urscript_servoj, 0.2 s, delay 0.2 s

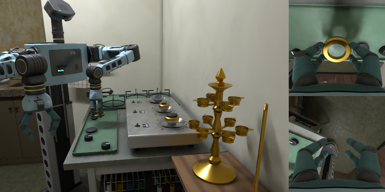R joints 79 49 -68 66 -103 99 -59, 570 -378 1017, 0 0 -100, -27 -96 0, 45, tips 18 -31 131, 19 31 131, -19 31 131, -19 -31 131. L joints 93 21 -107 116 -94 74 52, 346 15 930, 0 0 -100, 74 -67 0, 62, tips 19 38 131, 19 -39 131, -19 -39 131, -19 39 131. Torso joints 738. Base. Camera 1251 -649 1302, -63 74 -25, 76 65 -2
servoj([1.3709, 0.8516, -1.1826, 1.1524, -1.7971, 1.7283, -1.0371]) # right
rq_move(151) # right
set_thumb([0.018, -0.031, 0.131]) # right
set_index([0.019, 0.031, 0.131]) # right
set_middle([-0.019, 0.031, 0.131]) # right
set_ring([-0.019, -0.031, 0.131]) # right
servoj([1.6317, 0.3738, -1.8649, 2.0166, -1.6408, 1.2978, 0.9052]) # left
rq_move(114) # left
set_thumb([0.019, 0.038, 0.131]) # left
set_index([0.019, -0.039, 0.131]) # left
set_middle([-0.019, -0.039, 0.131]) # left
set_ring([-0.019, 0.039, 0.131]) # left
set_torso([0.738])
set_base([0.000, 0.000, 0.0000])

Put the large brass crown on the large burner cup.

servoj([1.3726, 0.8525, -1.1819, 1.1522, -1.7967, 1.7301, -1.0382]) # right
rq_move(150) # right
set_index([0.019, 0.032, 0.130]) # right
set_middle([-0.019, 0.032, 0.130]) # right
set_ring([-0.019, -0.030, 0.130]) # right
servoj([1.7601, 0.7688, -1.8445, 2.0858, -1.5216, 1.3807, 0.5544]) # left
rq_move(148) # left
set_thumb([0.019, 0.030, 0.130]) # left
set_index([0.019, -0.027, 0.130]) # left
set_middle([-0.019, -0.027, 0.130]) # left
set_ring([-0.019, 0.028, 0.130]) # left
set_torso([0.737])
set_base([0.000, 0.000, -0.0003])
